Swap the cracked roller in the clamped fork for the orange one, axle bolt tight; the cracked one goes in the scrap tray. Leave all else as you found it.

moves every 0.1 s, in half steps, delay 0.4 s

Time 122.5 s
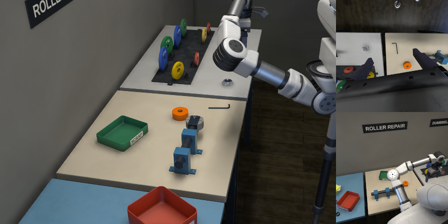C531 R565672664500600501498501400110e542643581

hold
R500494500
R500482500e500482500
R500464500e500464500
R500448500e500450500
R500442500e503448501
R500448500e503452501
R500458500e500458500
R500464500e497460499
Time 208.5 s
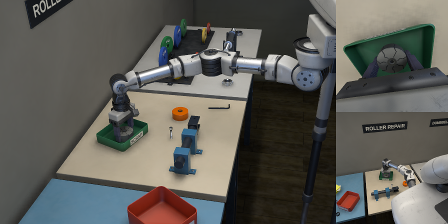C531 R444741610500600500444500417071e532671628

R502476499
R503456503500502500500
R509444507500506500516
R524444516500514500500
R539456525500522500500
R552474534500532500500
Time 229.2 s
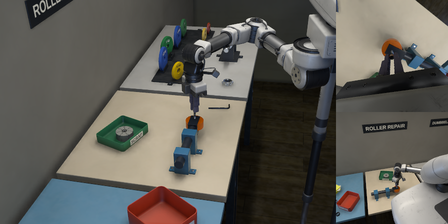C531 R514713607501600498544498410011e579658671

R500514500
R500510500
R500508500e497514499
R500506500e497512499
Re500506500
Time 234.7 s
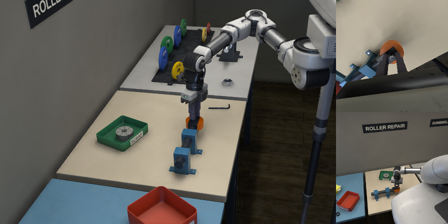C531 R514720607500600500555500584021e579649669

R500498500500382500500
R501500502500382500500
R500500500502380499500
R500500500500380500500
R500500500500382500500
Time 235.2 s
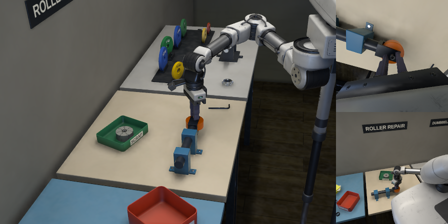C531 R514720607501600500457501590021e579654670

R500500500500382500500
R500500500503380501500
R500500500500380500500e497514499
R500500500500382500500
R498500501500382500500
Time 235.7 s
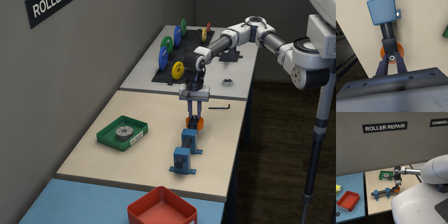C531 R514720607501600500401501511021e579657670

R500500500503380501500
R500500500502380499500
R500498500502382499500
R500498500500382500500e497516499
R500500500500380500500
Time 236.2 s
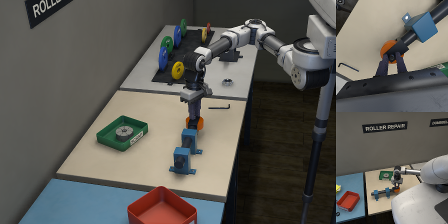C531 R514720607500600500439500421021e579659671

R500500500502388499479
R500500500502426499500
hold
hold
hold
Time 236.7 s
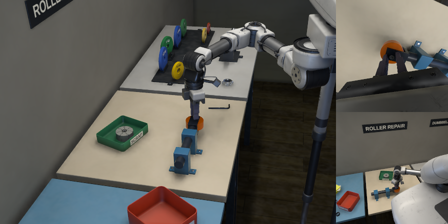C531 R514720607500600500536499407021e579662671

hold
R500500500500508500500
R500500500498544501500
R500500500498588501500
R500500500498614501500
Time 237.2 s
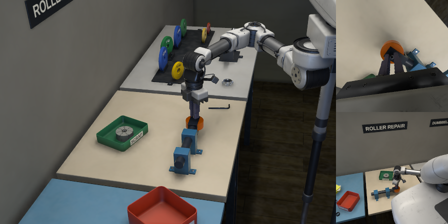C531 R514719607500600500555500417012e578662671

R500500500500618500500
R502500499498618501500
R501502497498620501500e499496498
R501502497498620501500
R499502498497620499500
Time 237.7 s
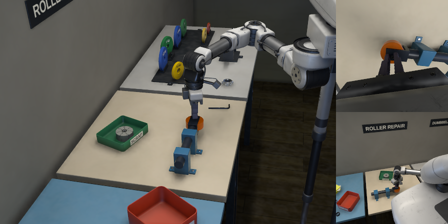C531 R514719607500600500499500400012e579661671

R499500498498618501500
R499500498498618501500e500496500
R499500498498620501500
R499500498498620501500
R499500498498620501500
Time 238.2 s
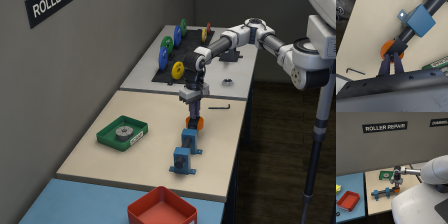C531 R514720607500600500420500440012e579659670

R499500498498618501500
R499502498499620503500
R499502498499620503500
R499502498498620501500
R499502498498618501500e502490499
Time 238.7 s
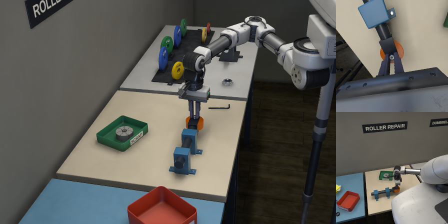C531 R514720607501600500412501547012e579656670

R499500498498618501500
R499500498498620501500
R499500498498620501500e498488496
R499500498498620501500
R499502498498618501500
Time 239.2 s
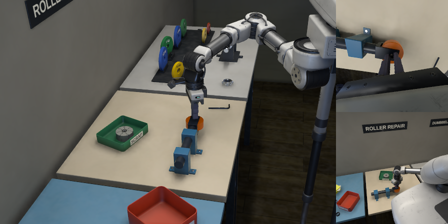C531 R514720607500600500494500600012e579652670

R499502498498618501500
R499502498498620501500
R499502498498620501500
R499502498498620501500e501488497
R499502498498612501510
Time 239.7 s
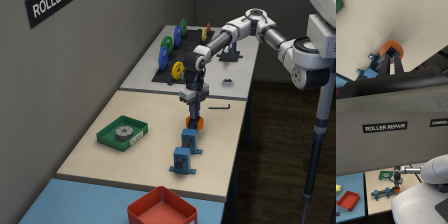C531 R514720607500600500582499557012e579649669

R499502498498574501509
hold
hold
R500500500500500500500
hold
